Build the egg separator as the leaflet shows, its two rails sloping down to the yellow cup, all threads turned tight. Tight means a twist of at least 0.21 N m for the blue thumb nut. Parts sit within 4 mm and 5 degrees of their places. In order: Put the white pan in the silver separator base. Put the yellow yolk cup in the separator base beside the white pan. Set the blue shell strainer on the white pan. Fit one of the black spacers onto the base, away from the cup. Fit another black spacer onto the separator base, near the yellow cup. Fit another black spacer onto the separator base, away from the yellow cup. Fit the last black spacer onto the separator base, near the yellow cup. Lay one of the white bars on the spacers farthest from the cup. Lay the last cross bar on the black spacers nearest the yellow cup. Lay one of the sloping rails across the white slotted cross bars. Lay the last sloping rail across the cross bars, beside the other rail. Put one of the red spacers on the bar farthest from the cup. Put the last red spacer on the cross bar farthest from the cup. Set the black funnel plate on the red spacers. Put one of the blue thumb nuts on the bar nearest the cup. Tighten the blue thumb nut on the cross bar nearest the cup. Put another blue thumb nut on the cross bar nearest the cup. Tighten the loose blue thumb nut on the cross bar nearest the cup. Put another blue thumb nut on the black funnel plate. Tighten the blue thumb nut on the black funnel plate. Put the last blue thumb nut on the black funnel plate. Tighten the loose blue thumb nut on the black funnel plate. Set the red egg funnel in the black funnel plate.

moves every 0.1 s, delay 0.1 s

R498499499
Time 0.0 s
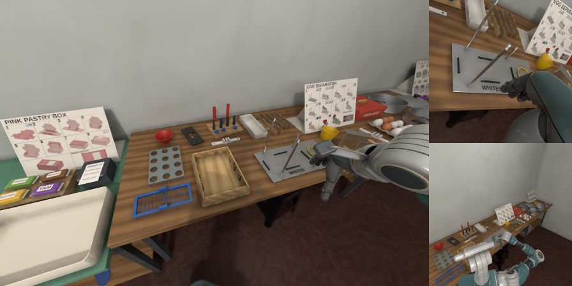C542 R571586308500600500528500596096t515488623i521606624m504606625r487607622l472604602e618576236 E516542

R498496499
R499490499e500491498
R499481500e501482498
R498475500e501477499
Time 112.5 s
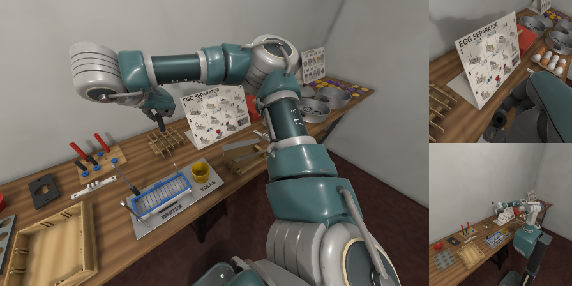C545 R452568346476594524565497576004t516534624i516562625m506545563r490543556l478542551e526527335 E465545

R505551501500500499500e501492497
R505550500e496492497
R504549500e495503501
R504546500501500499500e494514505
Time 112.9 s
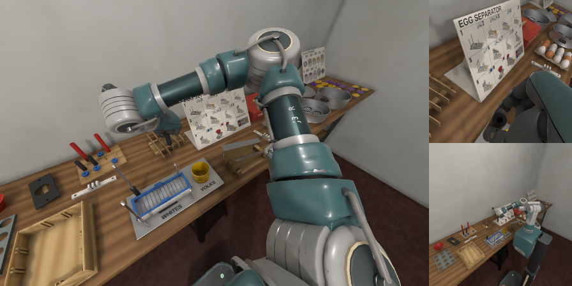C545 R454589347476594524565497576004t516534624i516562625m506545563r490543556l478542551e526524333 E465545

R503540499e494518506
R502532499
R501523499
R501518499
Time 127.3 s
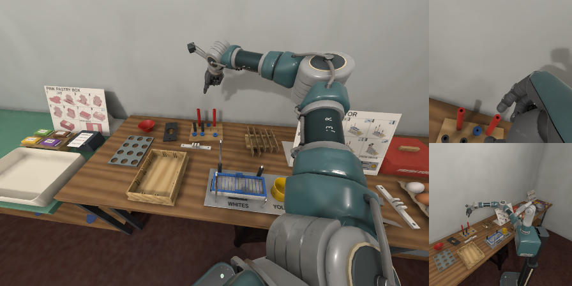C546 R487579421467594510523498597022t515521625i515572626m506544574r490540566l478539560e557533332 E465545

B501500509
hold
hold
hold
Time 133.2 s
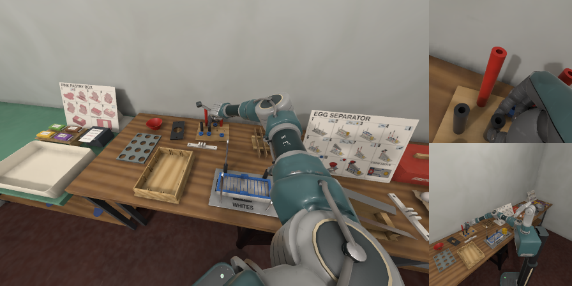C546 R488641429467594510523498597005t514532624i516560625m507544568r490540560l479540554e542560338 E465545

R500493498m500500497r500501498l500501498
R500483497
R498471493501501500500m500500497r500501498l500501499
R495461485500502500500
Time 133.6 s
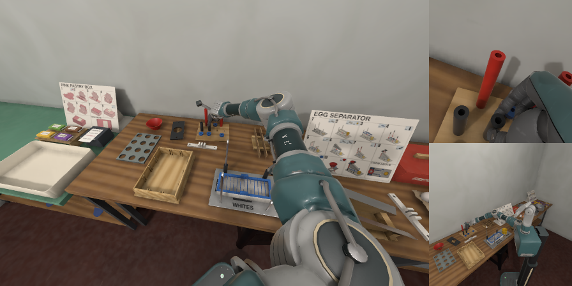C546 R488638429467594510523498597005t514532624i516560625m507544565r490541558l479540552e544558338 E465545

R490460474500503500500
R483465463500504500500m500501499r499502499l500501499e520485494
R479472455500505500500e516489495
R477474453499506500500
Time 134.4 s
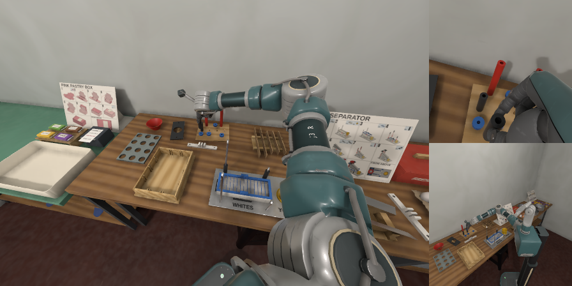C546 R476613402469594514535497594005t515532624i516560625m507545562r489543556l478542551e554545335 E465545

R476474453500506500500e487485501
R476474452499506500500e484483501
R476474452499506500500e481483501
R477474452499506500500t504517495e478484501
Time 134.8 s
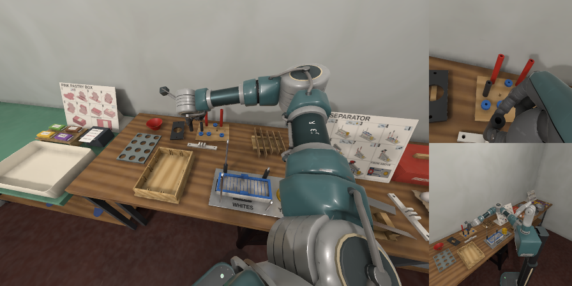C546 R467602384469594517542497591005t515532624i516560625m507545562r489543556l478542551e550539335 E465545

R476474452499506500500e475482500
R476474452499506499500e471480499
R476474451499506499500e468477497
R476474451499506500500e467477495
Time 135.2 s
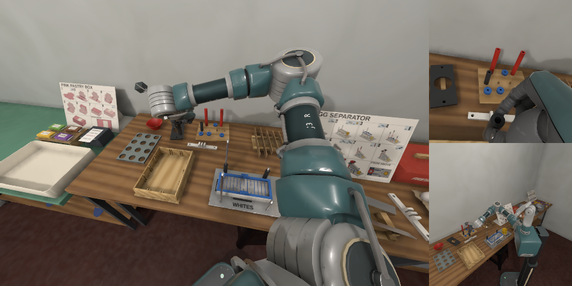C546 R459591366471594520550497587005t516532624i516560625m507545562r489543556l478542551e541531335 E465545

R476474452499506500500e466478493
R477474452499505500500e464477490
R477474451499505500500e462468483
R476474451500506500500e461456473
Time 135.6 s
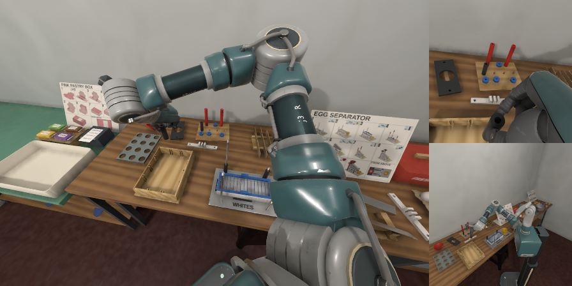C545 R450581348473594522557498582005t516532624i516560625m507545562r489543556l478542551e528522332 E465545

R476473451500506500500e461455467
R476473452499506500500e464459463
R482479462499505500500e474472471
R491489480
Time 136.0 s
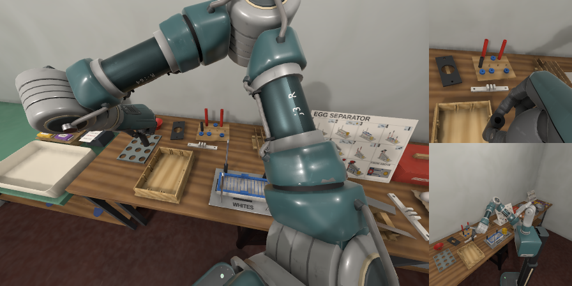C545 R441571329474594524563498577005t516532624i516560625m507545562r489543556l478542551e513504320 E465545

hold
hold
hold
hold
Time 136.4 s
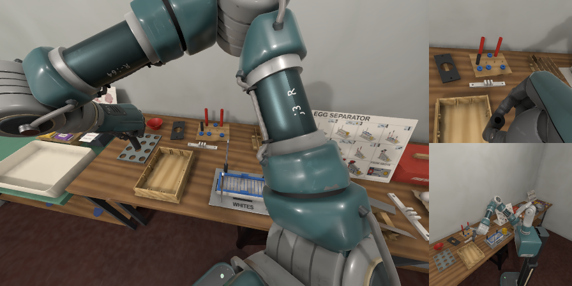C545 R439568325475594524565498576005t516532624i516560625m507545562r489543556l478542551e509501316 E465545

hold
R499500497
R499500498
hold
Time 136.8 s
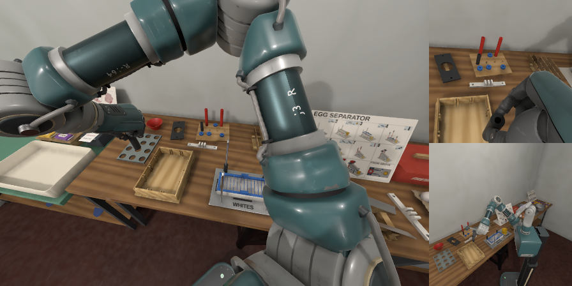C545 R439568324475594524565498576005t516532624i516560625m507545562r489543556l478542551e509501316 E465545

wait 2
B497499497
Rt501517494 B487494488
B473488476
B458482464
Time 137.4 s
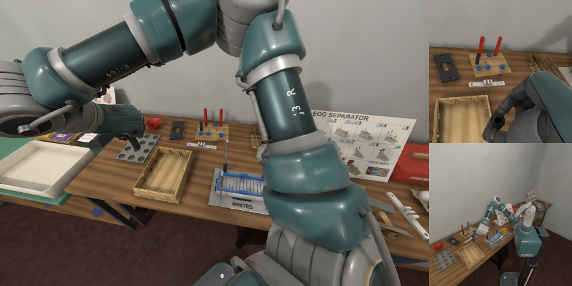C546 R439568324475594524565498576005t516532624i516560625m507545562r489543556l478542551e510501316 E465545

B448478455
B442476450
B442476449
B446478452
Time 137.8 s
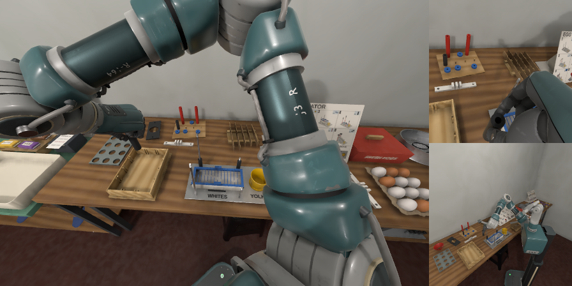C545 R439567324475594524565498576005t515533624i516561626m507545562r489543556l478542551e509501316 E465545

B454481459
B466486470
B481491483
hold
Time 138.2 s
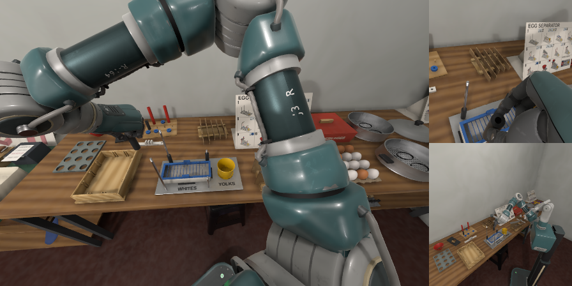C545 R438568325475594524565498576005t515533624i516561626m507545562r489543556l478542551e507501317 E465545

hold
hold
hold
hold
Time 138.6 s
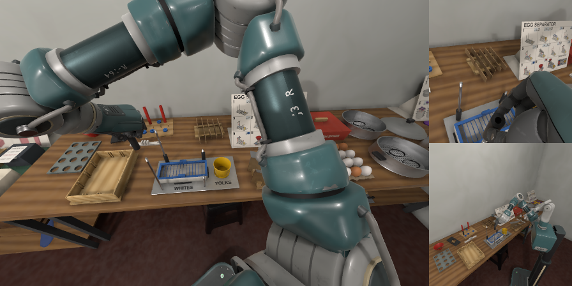C545 R438568325475594524565498576005t515533624i516561626m507545562r489543556l478542551e509501316 E465545

hold
R500499498
Rt504517495
hold
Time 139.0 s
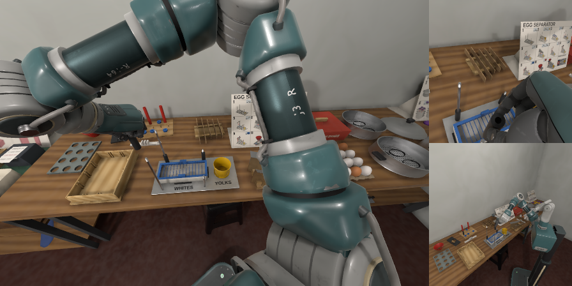C545 R439568324475594524565498576005t515533624i516561626m507545562r489543556l478542551e509501316 E465545

hold
R502507502
R504513505
R505516507499500500500
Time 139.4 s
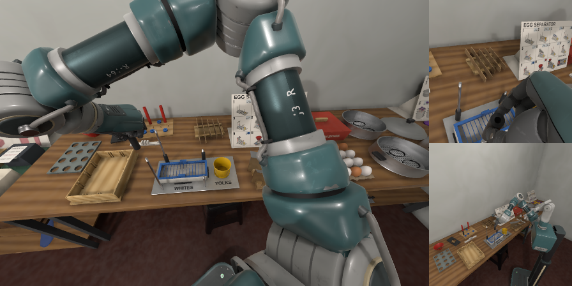C545 R439569325475594524565498576005t516532624i516560626m507545562r489543556l478542551e509501317 E465545

R504513505
R503511503
R502508502500499500500t501517494
R502508503
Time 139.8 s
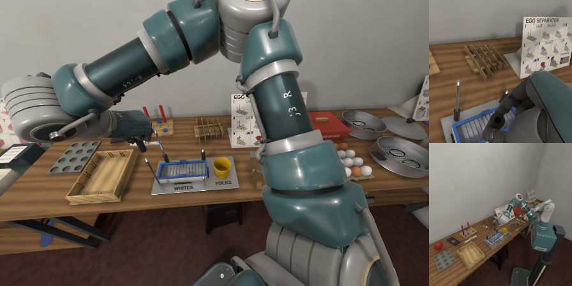C545 R441575327475594523565499576005t516532624i516560626m507545562r489543556l478542551e510504319 E465545

R502508503
R502505501499500500500
hold
R500499498
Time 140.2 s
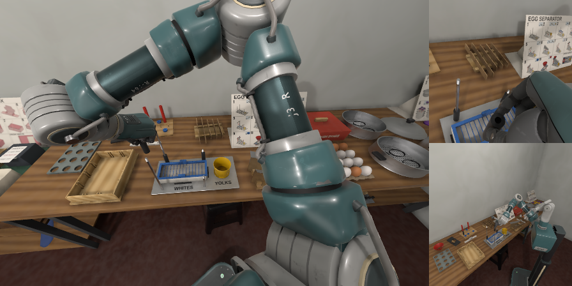C545 R441578329475594522565499576005t515533624i516561626m507545562r489543556l478542551e511506321 E465545

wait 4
R500500499
hold
R500500499
hold
hold
R499502496
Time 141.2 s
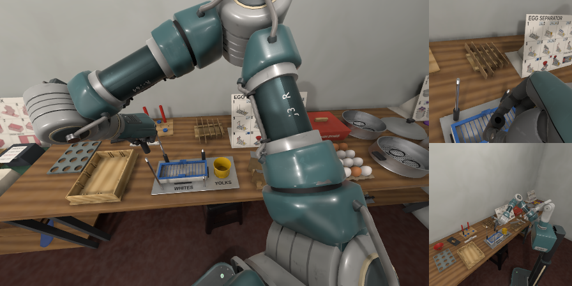C545 R442578329475594522565500576005t515533624i516561626m507545562r489543556l478542551e511506321 E465545

R497505494
R496507493
R496507493
R498506493
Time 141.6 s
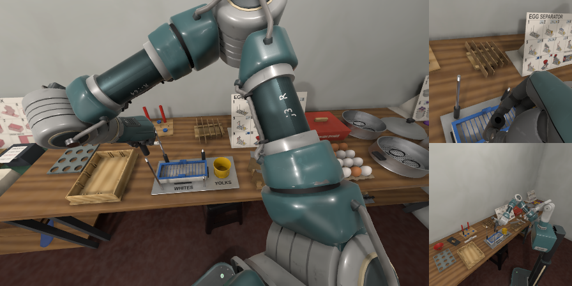C545 R441579328475594522564500576005t515533624i516561626m507545562r489543556l478542551e509507321 E465545

R498506494
hold
R499501497
hold
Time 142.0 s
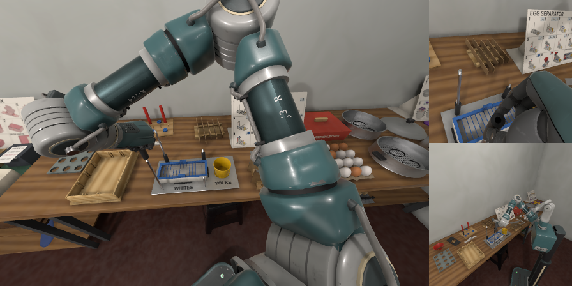C545 R440582326475594522564500576005t515533624i516561626m507545562r489543556l478542551e507507321 E465545

hold
hold
R499500499
R499501499501500500500
R500502498
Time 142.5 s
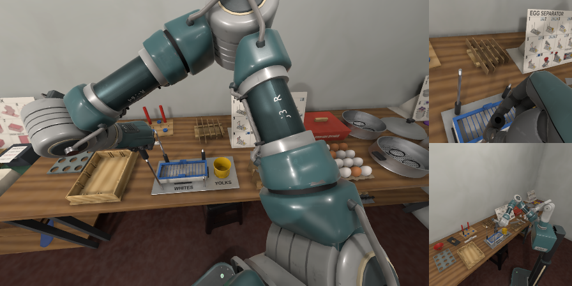C545 R440582326475594522565500576005t515533624i516561626m507545562r489543556l478542551e507507321 E465545

R500503498
R500503498
R500503499
R500503499
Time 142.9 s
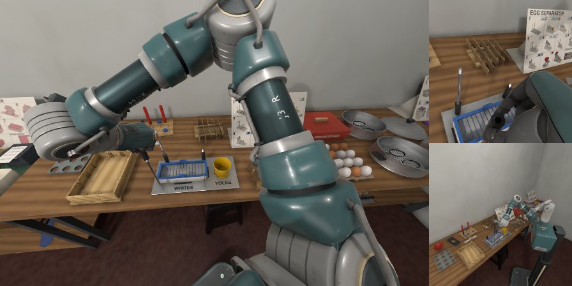C545 R440583326475594522565499576005t515533624i516561626m507545562r489543556l478542551e507508321 E465545

R500503498
R500504498
R499505498
R499505499
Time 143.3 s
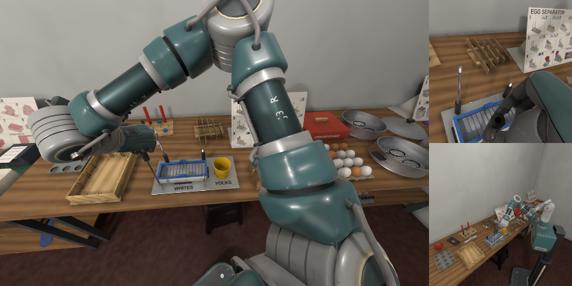C545 R440585326475594522565499576005t515533624i516561626m507545562r489543556l478542551e506509321 E465545

R500505499
R500504498
R500505498
R500499498
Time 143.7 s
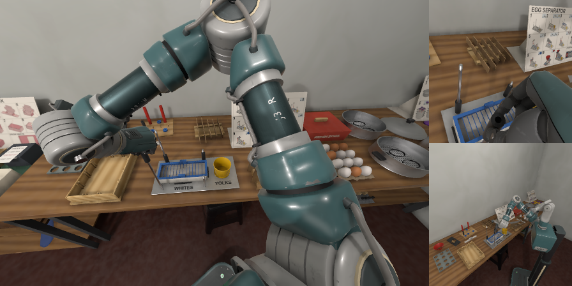C545 R440586326474594522565499576005t515533624i516561626m507545562r489543556l478542551e506510322 E465545

hold
hold
hold
hold
hold
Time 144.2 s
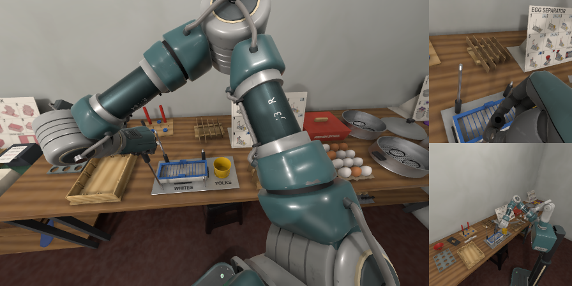C545 R440586326475594522565499576005t515533624i516561626m507545562r489543556l478542551e506510322 E465545

hold
R499500497
R499500497501500499500
hold
R500500498
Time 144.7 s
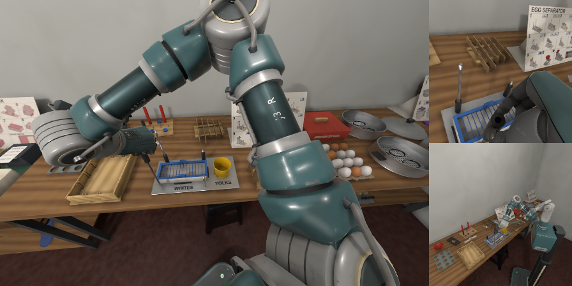C545 R440586326475594523565499576005t515533624i516561626m507545562r489543556l478542551e505509321 E465545

R501500499
R501501500
R499501500
hold
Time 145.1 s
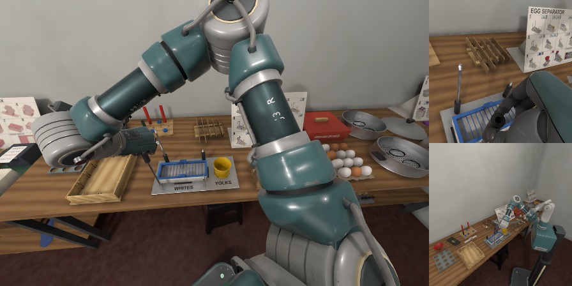C545 R440587326475594523564498576005t515533624i516561626m507545562r489543556l478542551e505510322 E465545

R498500498
R499500497
R500501497
R500502498
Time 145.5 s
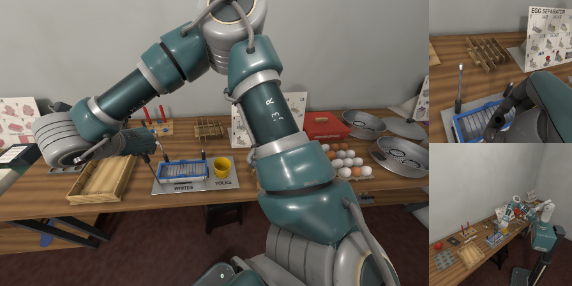C545 R440587326475594523565498576005t515533624i516561626m507545562r489543556l478542551e505510321 E465545

hold
hold
hold
R500515498
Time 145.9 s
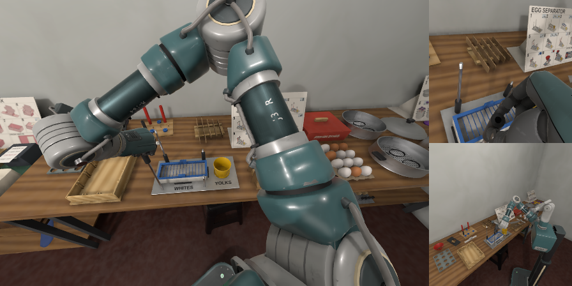C545 R440588326475594523565498576005t515533624i516561626m507545562r489543556l478542551e504510322 E465545

R500530498
R500540499
R499539499
R500539499
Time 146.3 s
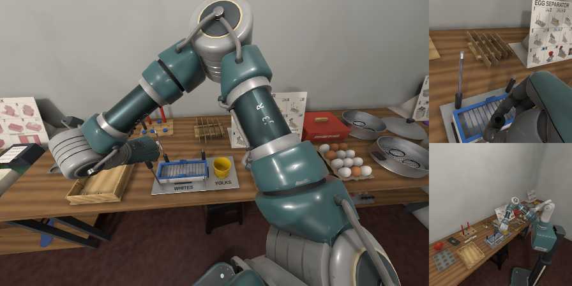C545 R440597326475594523565498576005t515533624i516561626m507545562r489543556l478542551e501515323 E465545

R500538499t504516495e490534512
R500538499e492535512
R500539499e493539512
R499538499501500501500e493538509
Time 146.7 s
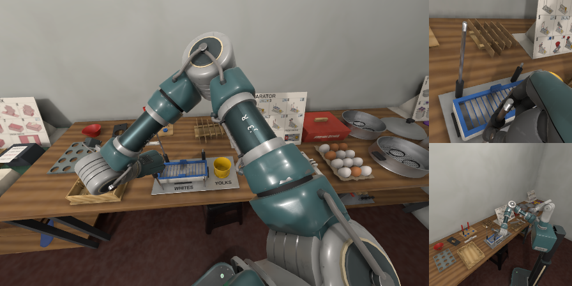C545 R440613326476594523565499576005t516532624i516561626m507545562r489543556l478542551e497527327 E465545

R500538499e494534507
R500534499e493528503
R499529499e495528503
R499522499e501527505
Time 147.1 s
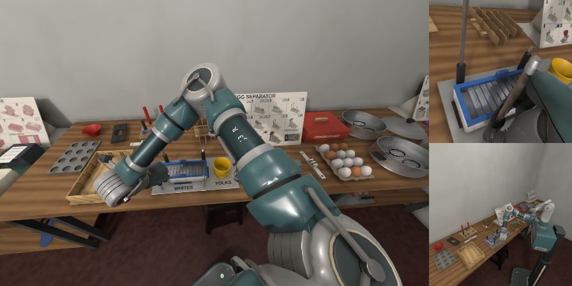C545 R440628326475594523565499576005t516532624i516561626m507545562r489543556l478542551e493540330 E465545

R500517500e502522504
R500514500
R499511499t502516495
R499510499
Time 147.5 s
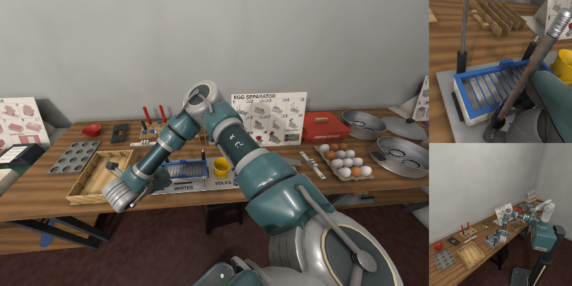C545 R440636326474594523565499576005t516532624i516560626m507545562r489543556l478542551e493549331 E465545

R499509499
R500506499
hold
hold
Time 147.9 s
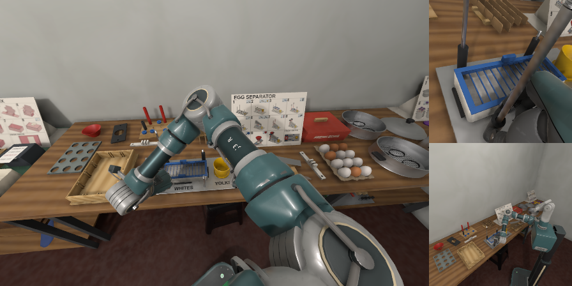C545 R440640326474594523565499576005t515533624i516560626m507545562r489543556l478542551e492552331 E465545

hold
R500500499
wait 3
Rt501510497i501489496
Rt500502500i500498500
Rt500499500i500501500
Rt500499500i500501500
Rt500498500i500502500
Rt500498500i500502500
Rt500493500i500507500m500499503r500498502l500499502
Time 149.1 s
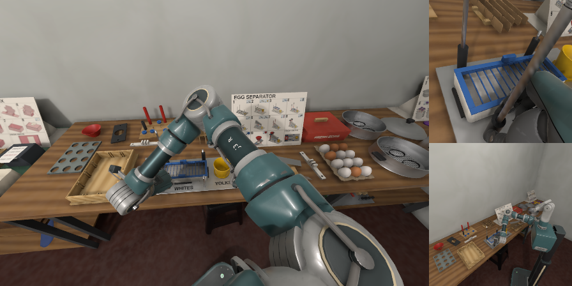C545 R440640326474594523565499576010t515529625i515563626m507545562r489543556l478542551e493552331 E465545

Rt500494500m500500504r500499504l500499503
Rt500496500m500499504r501497504l501498506
Rt500499500m499499508r500499506l501499504
Rm499499507r500500504
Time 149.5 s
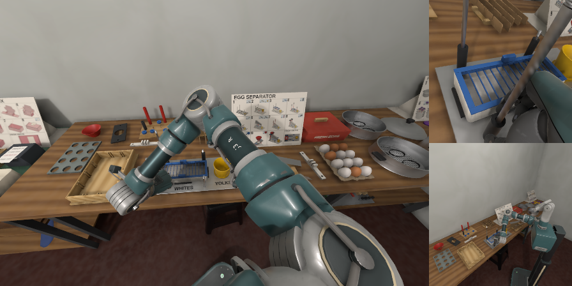C545 R440640326474594523565499576018t515524625i515569626m507544567r490540560l478540555e493552331 E465545

Rm500500502r500500504l500500502
Rm500500502
Rm500500502r500500502l500500502
hold
R500498498r500500501
R501491497m500500501
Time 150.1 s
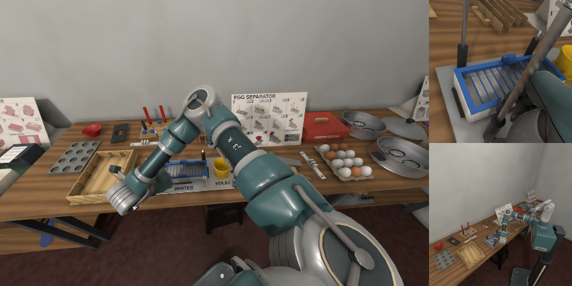C545 R440640326474594523565499576018t515524625i515570626m506543573r490540565l478540559e493552331 E465545

R505477494l501499501
R508465491
R507459492
R504465494
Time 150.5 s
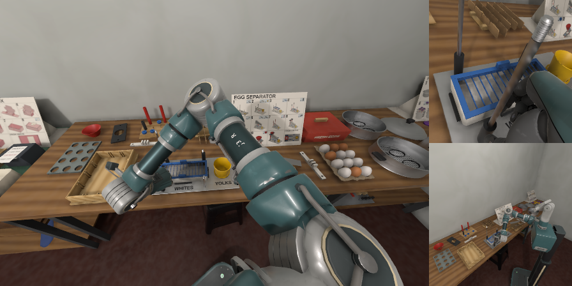C545 R442632324474594523565499576018t515524625i515570626m506543574r490540566l479539560e495546332 E465545

R501480497
R500494498
hold
hold
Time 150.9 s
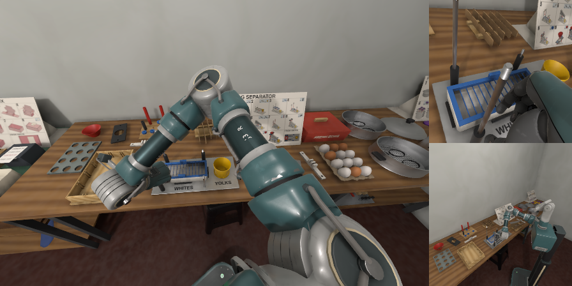C545 R443623323474594523565499576018t515524625i515570626m506543574r490540566l479539560e497541332 E465545

R500478498i499501500
R499455498t500497500i499503500e509465495
R499441498e511451490
R500443498t500498500e513454488
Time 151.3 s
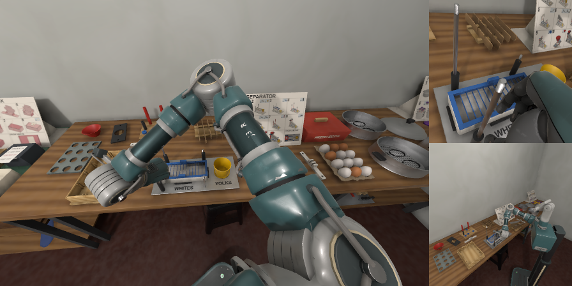C546 R443614323474594523565499576019t515523625i515571626m506543574r490540566l479539560e499535331 E465545

R500444499e515454485
R501445502499501499500e518459486
R502449513499502500500e522470491
R505457526500503500500
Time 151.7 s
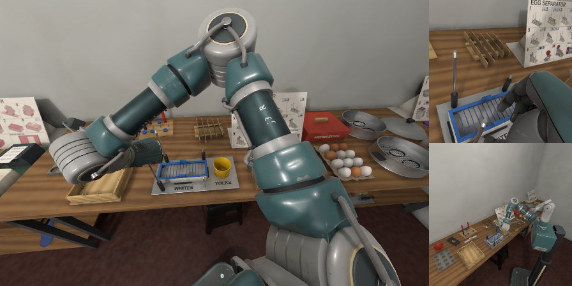C545 R443592324475594523565498576022t515521625i515573626m506543574r490540566l479539560e505516325 E465545

R509472541500504500500
R511485548500505500500
R511495552501505500500
R511498553501505499500
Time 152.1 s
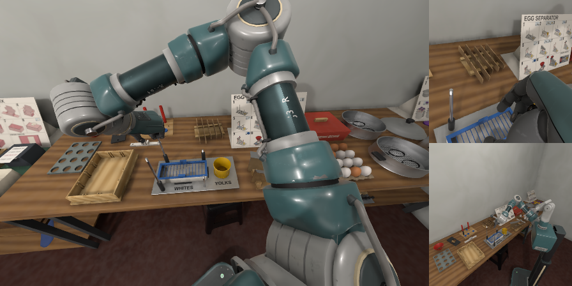C545 R446579339476594524569499573022t515521625i515573626m506543574r490540566l479539560e516512326 E465545

R511499553501505499500
R511499553501505500500
R512499552501505500500
R512499552501505500500
